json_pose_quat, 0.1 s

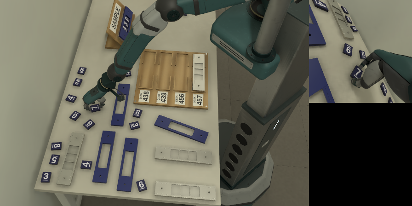R 392 562 795, 13 -4 -99, 35 93 1, 22, tips 16 20 124, 15 70 125, 6 44 69. Base. Camera -414 884 1989, 45 -37 -81, -63 -78 0
{"arm": {"position": [0.392, 0.562, 0.795], "rotation": [0.070, 0.180, 0.981, -0.010], "gripper": 0.022, "thumb": [0.016, 0.020, 0.124], "index": [0.015, 0.070, 0.125], "middle": [0.006, 0.044, 0.069]}, "base": [0.000, 0.000, 0.000]}

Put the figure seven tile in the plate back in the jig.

{"arm": {"position": [0.391, 0.562, 0.792], "rotation": [0.161, 0.066, 0.985, -0.009], "gripper": 0.008, "thumb": [0.015, 0.026, 0.123], "index": [0.016, 0.063, 0.124], "middle": [0.006, 0.044, 0.067]}}
